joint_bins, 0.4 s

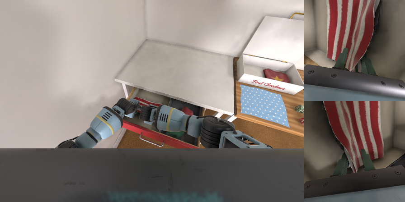R joints 65 0 -87 58 21 -71 6, 519 -13 37, 44 -17 -88, 82 -33 47, 34. L joints 46 11 -43 67 19 -55 -76, 564 105 36, 44 -17 -88, -82 33 -47, 34. Torso joints 469. Base. Head 0 55. Camera 144 0 737, 57 0 -82, 0 -100 0

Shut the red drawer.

128 129 129 131 130 126 127 79 128 129 128 131 128 124 129 79 128 128 128 128 128 128
